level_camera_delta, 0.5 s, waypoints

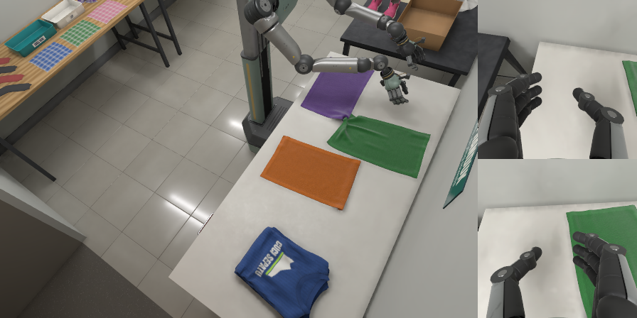R 672 1291 1114, 59 73 -34, -51 1 -86, 50, tips 0 -35 145, 23 33 147, 0 33 147, -23 33 147. L 800 1286 1335, 59 73 -34, -50 0 -87, 50, tips 0 35 145, 23 -33 147, 0 -33 147, -23 -33 146. Base. Camera 2266, -12 84 53, 99 14 0

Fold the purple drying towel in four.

R497496505499500499499t500500500i500500500m500501500r500500500 L497496505499500499501t500500500i500500499m500500500r500499500 B497501500
